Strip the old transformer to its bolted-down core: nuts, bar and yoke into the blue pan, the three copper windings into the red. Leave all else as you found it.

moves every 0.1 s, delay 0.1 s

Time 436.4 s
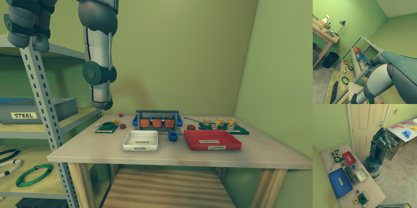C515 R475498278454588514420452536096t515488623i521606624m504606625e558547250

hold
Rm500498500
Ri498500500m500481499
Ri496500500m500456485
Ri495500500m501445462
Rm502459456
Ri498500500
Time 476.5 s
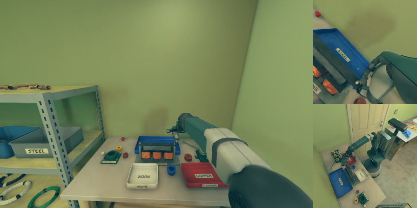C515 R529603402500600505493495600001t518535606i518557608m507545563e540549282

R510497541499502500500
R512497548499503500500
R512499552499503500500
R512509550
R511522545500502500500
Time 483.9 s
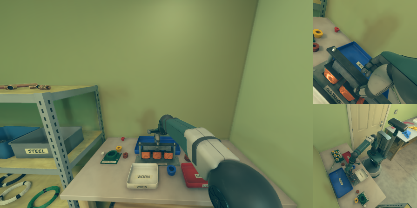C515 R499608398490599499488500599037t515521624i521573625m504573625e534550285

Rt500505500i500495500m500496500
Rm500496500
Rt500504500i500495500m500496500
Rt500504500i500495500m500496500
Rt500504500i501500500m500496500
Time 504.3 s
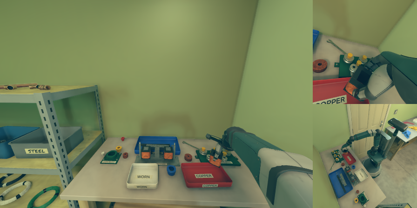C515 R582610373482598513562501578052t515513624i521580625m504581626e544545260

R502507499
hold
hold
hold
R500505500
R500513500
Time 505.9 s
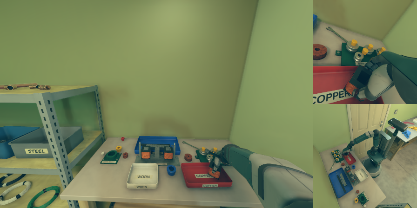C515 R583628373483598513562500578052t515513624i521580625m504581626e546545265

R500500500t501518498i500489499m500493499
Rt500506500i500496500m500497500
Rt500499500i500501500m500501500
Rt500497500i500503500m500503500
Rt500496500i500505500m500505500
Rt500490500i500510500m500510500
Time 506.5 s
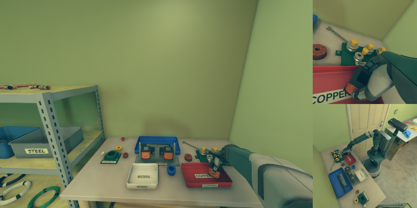C515 R583628373483598513562500578059t515510625i521584626m504584626e546545265

R500500500500500500500t500492500i500507500m500507500
Rt500496500
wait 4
R500501500
hold
hold
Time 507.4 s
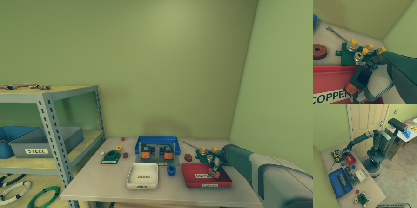C515 R583628373483598513562500578073t515503625i521590626m504591626e546545265

hold
R500492500
R500484500
R500476500
R500471500
R499462500
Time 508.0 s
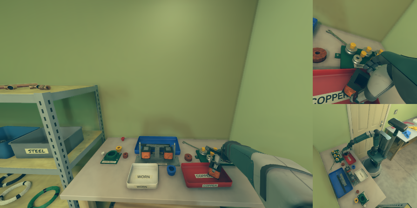C515 R583621373483598513562500578073t515503625i521590626m504591626e544545262

R496454501500499500500
R484456505500495500500
R470464510499491499500
R458479514499488499500
R450493516499486499500
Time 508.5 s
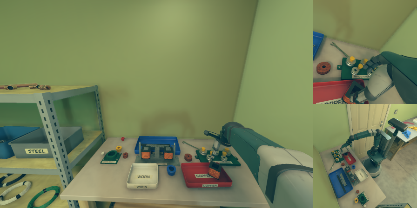C515 R574600375483598511555500584073t515503625i521590626m504591626e543545259

R446500517499485498500
R445501517499484498500
R444500517500485498500
R444501517500485499500
R444500517500485499500
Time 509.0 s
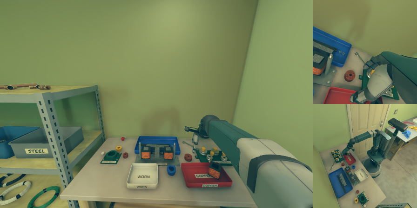C515 R547599384484599505530500596073t515503625i521590626m504591626e543545265

R444502518499486498500
R444504518500486499500
R448509519500487499500
R462522520500491499500
R479535520
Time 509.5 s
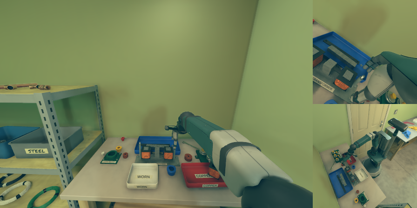C515 R521602393488599500505500600073t515503625i521590626m504591626e540548278

R491538513
R497533505
R499527501
R500521500
R500511500
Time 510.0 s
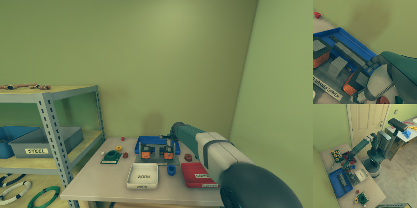C515 R518619398487599500504500600073t515503625i521590626m504591626e538549283

R500503500
R500500500
hold
Rt500503500i500496500m500495500
hold
Ri500496500m500495500
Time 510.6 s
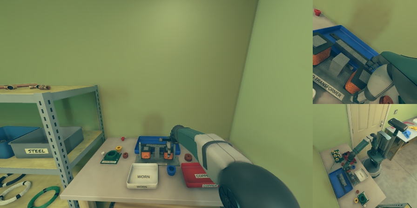C515 R517621398487599500504500600069t515504625i521588626m504588626e538549283

Rt500503500i500496500m500495500
Ri500496500m500495500
Rt500503500i500495500m500494500
Rt500503500i500495500m500499500
Rt500503500i500495500m500500499
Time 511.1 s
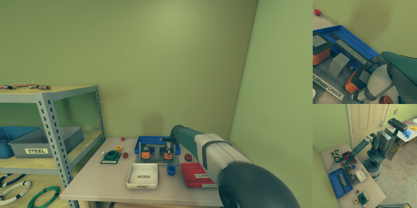C515 R517621398487599500504500600059t515508625i521582626m504582626e538549283

Rt500503500i501500500
Rt500504500
hold
Rt501506500i499494500m500497500
Rt501514498i499488498m500494499
Rt501521497i499484498m500492499
R500499500
R500494499t502523496i500483497m500491498
R500487499
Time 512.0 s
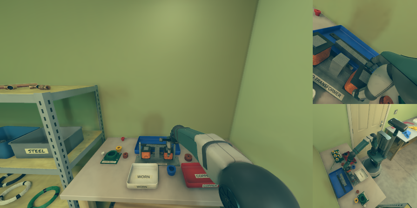C515 R518621398487599500504500600052t515513625i521580625m504580625e539549283

R500477499
R500470499
R500463499
R500455497
R499455490500499500500
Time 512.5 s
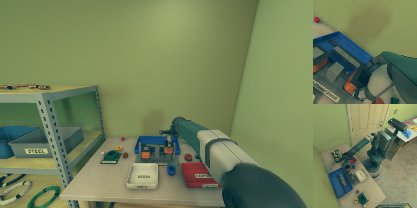C516 R518605397487599500504500600052t515513624i521579625m504580625e539548280

R500462480
R507474470500500500500
R517485464500502500500
R530495466500506500500
R541501473500509500500
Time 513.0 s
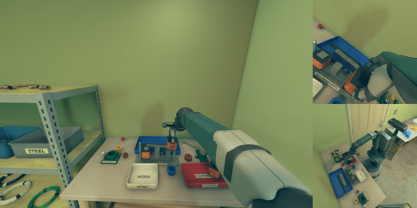C515 R524593383487599501507500600052t515512624i521579625m504580625e541545265

R547504478499510500500
R550505479499511500500
R551505479500512500500
R551506479500512500500
R549511480500512499500
